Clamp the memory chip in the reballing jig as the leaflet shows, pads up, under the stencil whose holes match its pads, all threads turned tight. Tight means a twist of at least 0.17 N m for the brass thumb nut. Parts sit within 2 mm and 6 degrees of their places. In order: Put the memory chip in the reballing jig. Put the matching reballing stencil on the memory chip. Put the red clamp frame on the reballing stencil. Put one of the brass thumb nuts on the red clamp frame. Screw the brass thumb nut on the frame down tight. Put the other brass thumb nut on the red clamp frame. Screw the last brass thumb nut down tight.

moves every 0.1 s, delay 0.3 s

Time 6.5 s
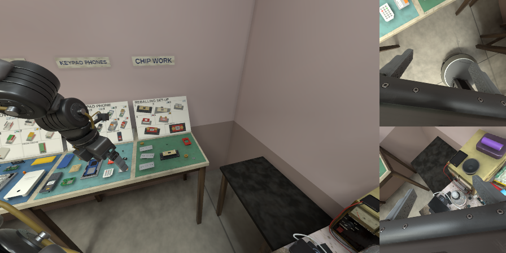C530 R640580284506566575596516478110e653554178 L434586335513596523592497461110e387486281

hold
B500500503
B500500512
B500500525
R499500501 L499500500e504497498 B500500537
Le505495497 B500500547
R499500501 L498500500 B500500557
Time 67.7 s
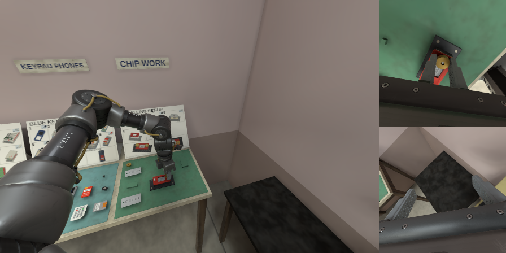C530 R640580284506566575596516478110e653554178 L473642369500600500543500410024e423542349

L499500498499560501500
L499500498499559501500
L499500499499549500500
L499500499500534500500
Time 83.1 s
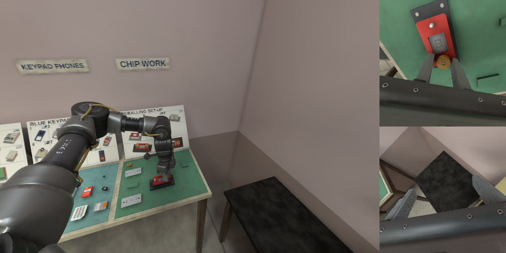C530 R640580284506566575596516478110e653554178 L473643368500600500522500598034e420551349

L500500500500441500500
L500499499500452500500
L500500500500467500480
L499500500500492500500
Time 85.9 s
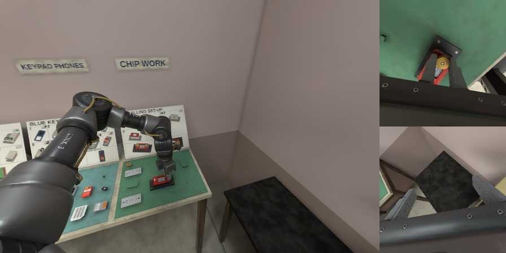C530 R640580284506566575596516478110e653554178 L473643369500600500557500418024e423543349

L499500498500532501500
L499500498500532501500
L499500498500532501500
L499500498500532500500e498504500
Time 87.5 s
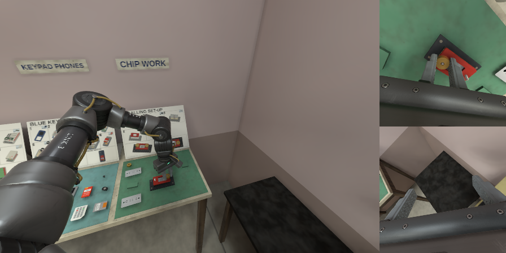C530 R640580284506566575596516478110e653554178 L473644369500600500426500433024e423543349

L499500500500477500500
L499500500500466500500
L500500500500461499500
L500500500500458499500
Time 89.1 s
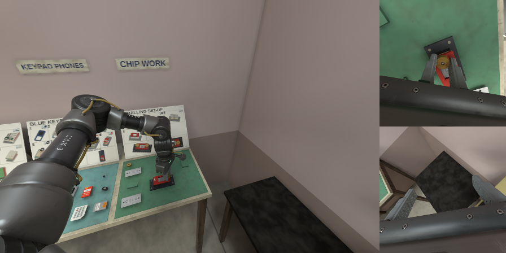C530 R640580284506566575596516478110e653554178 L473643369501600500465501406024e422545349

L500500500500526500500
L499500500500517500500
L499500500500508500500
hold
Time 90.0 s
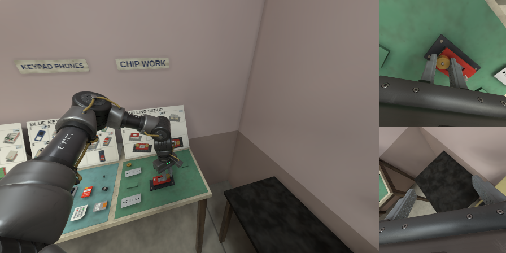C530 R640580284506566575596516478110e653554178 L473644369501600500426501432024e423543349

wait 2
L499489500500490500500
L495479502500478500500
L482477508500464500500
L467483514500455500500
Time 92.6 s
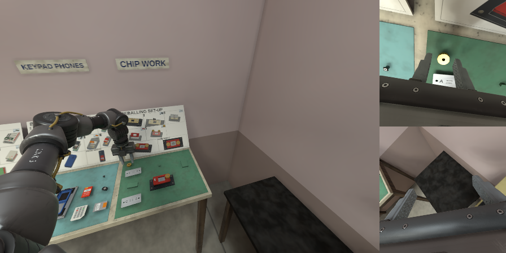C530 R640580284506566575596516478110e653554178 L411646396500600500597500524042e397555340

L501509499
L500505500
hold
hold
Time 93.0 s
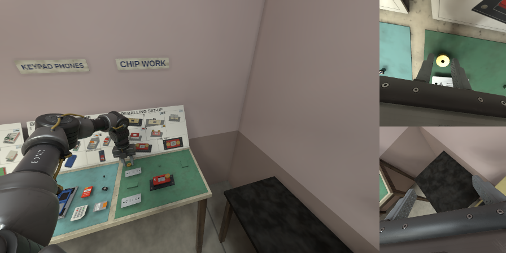C530 R640580284506566575596516478110e653554178 L411649395500600500597500522034e397557340

L500500500500500500485
hold
hold
hold
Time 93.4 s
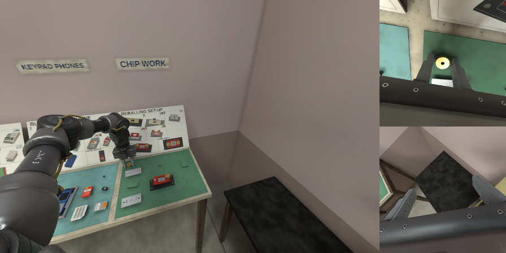C530 R640580284506566575596516478110e653554178 L411651396500600500598500522034e397558341

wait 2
L500490500500490500500
L501479499500478500500
L503467498500465500500e494484496
L507464495500456500500e495479496
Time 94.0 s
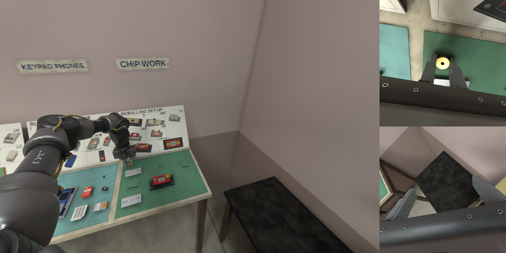C530 R640580284506566575596516478110e653554178 L411651396500600500597500523024e397558341

L516471488499451500500e494479495
L527483481499449500500e496482496
L535494475499449500500e497491497
L540498473500448500500e500492499
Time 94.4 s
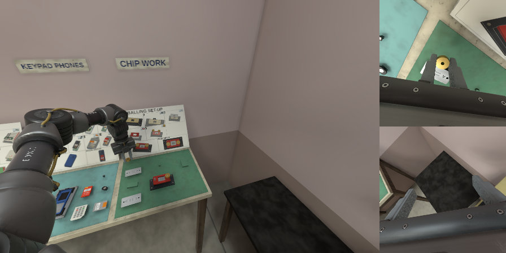C530 R640580284506566575596516478110e653554178 L413638394500600501574499568024e395553339

L541499471500448499500e503495501
L542500471499448499500e506495503
L543500471499448499500e511496506
L543500471499448499500e512498507
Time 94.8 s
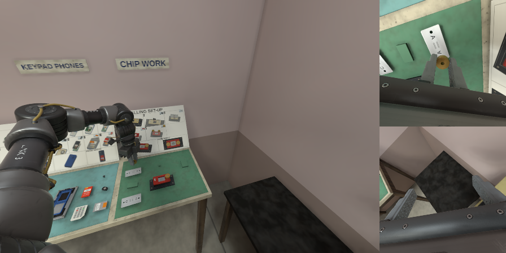C530 R640580284506566575596516478110e653554178 L427635385499600501513499599024e394548338

L541500472500449499500e515499508
L539501473500450499500e519495509
L534503477499455499500e519496509
L526505482499462499500
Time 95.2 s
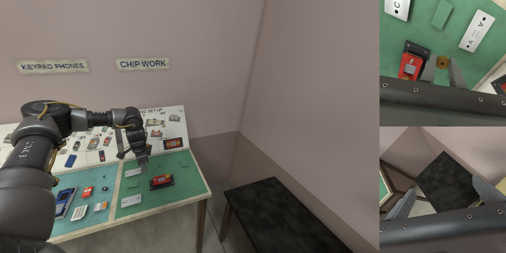C530 R640580284506566575596516478110e653554178 L444635373500600500445499583024e397546339

L515508489499472499500
L508508495500481500500
L502506498500490500500
hold
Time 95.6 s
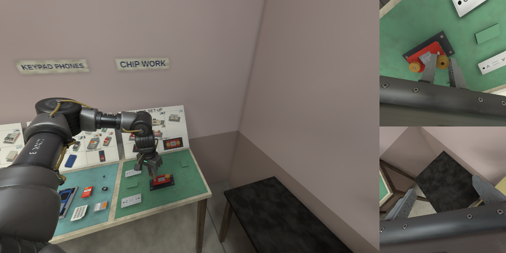C530 R640580284506566575596516478110e653554178 L456637365500600500408500539024e403545343

hold
hold
L500501500
L501502499
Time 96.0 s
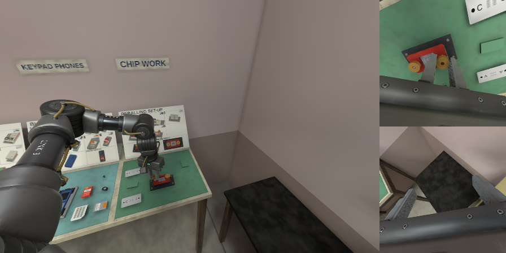C530 R640580284506566575596516478110e653554178 L457639364500600500404500527024e405547344

L501504499
L501504499
L500505499
L500506500
L500507499
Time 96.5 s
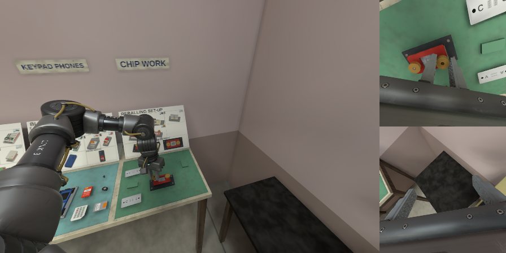C530 R640580284506566575596516478110e653554178 L457640364500600500404500527024e405547344

L500505499
hold
hold
L500501499499511500504
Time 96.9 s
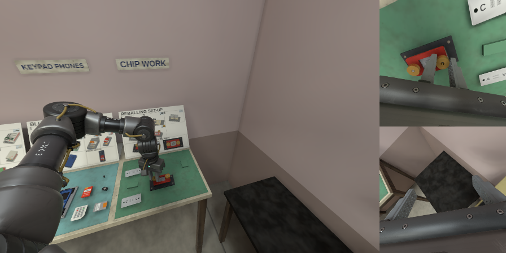C530 R640580284506566575596516478110e654554178 L457642364500600500404500527024e405549344

L500501499499524500500
L500501499500540500500e501496500
L501501499500552500500
L501501499500559500500e502492500
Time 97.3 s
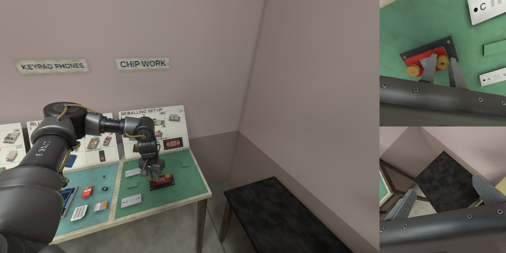C530 R640580284506566575596516478110e653554178 L457642364500600500405500531024e405549344

L501501498500560500500
L501501498500561500500
L501501498499561500500
L501501498499562500500e504494501
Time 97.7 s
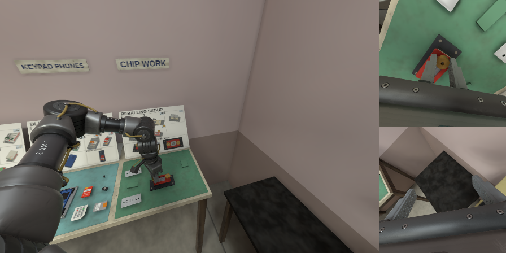C530 R640580284506566575596516478110e654554178 L457642364500600500443500582024e406547344

L501501497500561500500
L501501497500561500500
L501501497499560501500e501504501
L501501497499561501500
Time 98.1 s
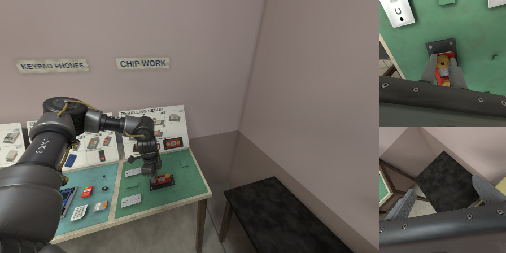C530 R640580284506566575596516478110e654554178 L457642364500600500511500599024e407545344

L501501497499561500500
L501501497499562500500
L500501497499562500500
L500501497499560500500
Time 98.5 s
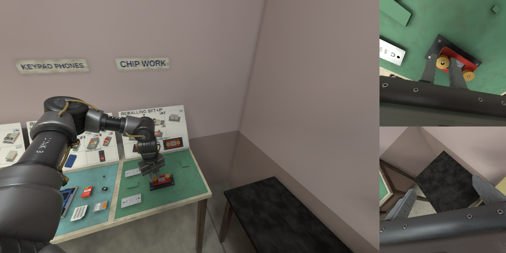C530 R640580284506566575596516478110e654554178 L457642364500600501581500559024e407545344

L500501497500561500500
L500501497500562500500
L500501497500561501500e498504500
L500501497499561501500
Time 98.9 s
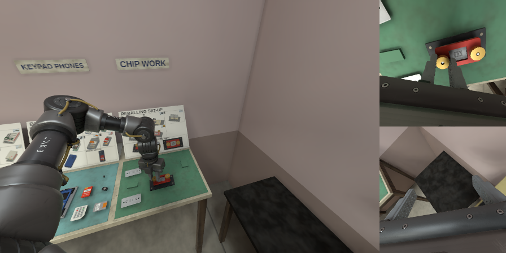C530 R640580284506566575596516478110e653554178 L457642364500600501596500471024e407544344

L499501497499560501500
L499501497499561500500
L499501497499562500500e499501500
L499501497500561500500
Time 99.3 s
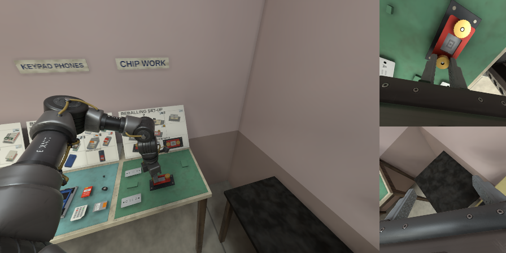C530 R640580284506566575596516478110e653554178 L458642364500600501552501414024e407544344

L499501498500559500500
L499501498500548501500
L499501498500536501500
L499501498499520501500
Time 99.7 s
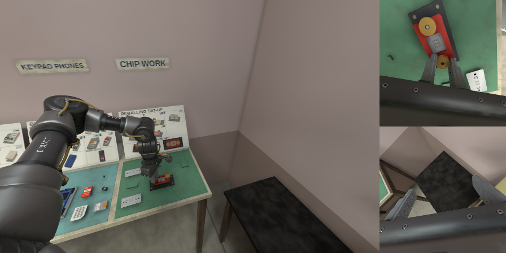C530 R640580284506566575596516478110e653554178 L458642364501600501462501408024e407544344

L499501498499508500500
hold
hold
L500500500500500500500
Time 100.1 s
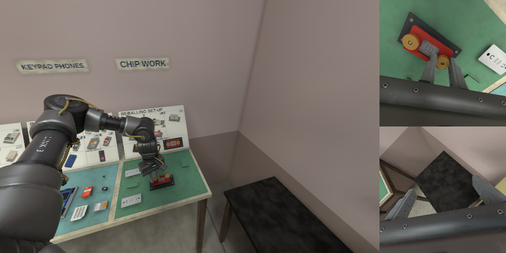C530 R640580284506566575596516478110e653554178 L457642364500600501421501438024e407543344

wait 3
L500500499499489500510
L499501498499477500500
L499501498500461500500
L499501498500448500500
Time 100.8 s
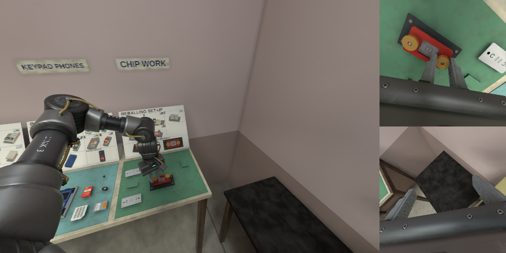C530 R640580284506566575596516478110e653554178 L458642364500600501421501439024e408543344

L499501498499441500500e498506500
L499501498499439500500
L499501498499440500500
L500500500500439500500e499504500
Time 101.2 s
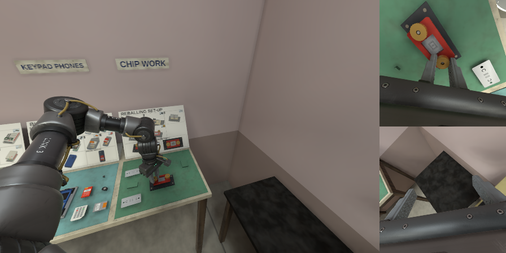C530 R640580284506566575596516478110e653554178 L457642364500600501457501410024e406545344

L500500500500440500500
L500500500500440500500
L500500500500440500500
L500499500500440500500e499504500
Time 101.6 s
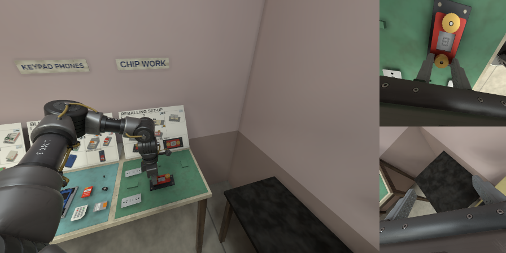C530 R640580284506566575596516478110e653554178 L457643364500600500528500404034e406548344

L500500500500440500500
L500500500500440500500
L500500500500440500500e500504500
L500500500500439500500
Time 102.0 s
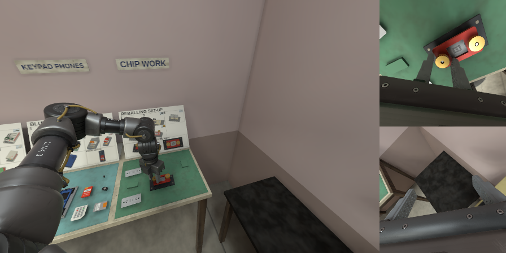C530 R640580284506566575596516478110e653554178 L457643363500600500594500465034e405550344

L500500500500440500500e501495500
L500500500500439500500
L500499500500440500500
L500500500500441500500e498502500
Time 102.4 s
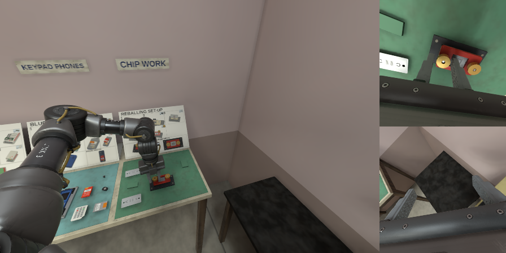C530 R640581284506566575596516478110e653554178 L457643364500600500589500546034e405552344

L500500500500440500500
L500500500499440500500e503495501
L500500499499439500500
L500499500500441500500e501498500
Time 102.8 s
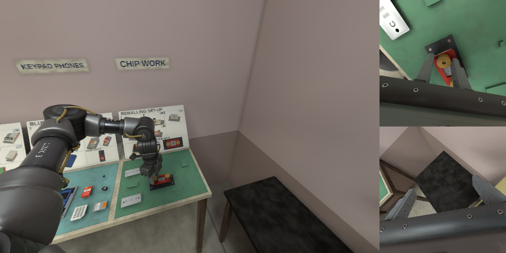C530 R640580284506566575596516478110e653554178 L457642364500600500526500596034e404551344

L500500500500440500500
L500500500500442500500
L499500500500452500500
L499500500500468500483
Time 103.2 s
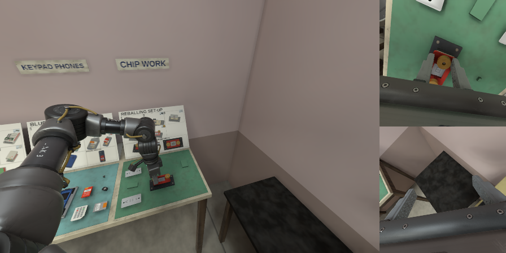C530 R640581284506566575596516478110e653554178 L457643363500600500455500589034e405551344

L500500500500492500500e499498500
L500500499500515500500
L501500499500538500500
L501500499500552500500
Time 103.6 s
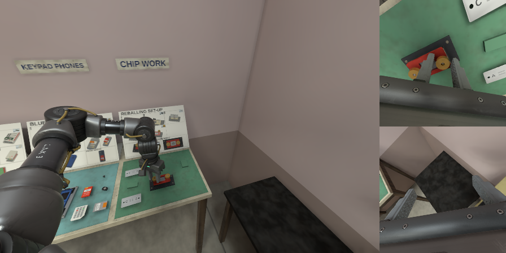C530 R640580284506566575596516478110e653554178 L457642364500600500406500534034e405552344

L501500499500559500500e501494500
L501500499500561500500
L502500499500562500504
L502500498500561500500e503494501
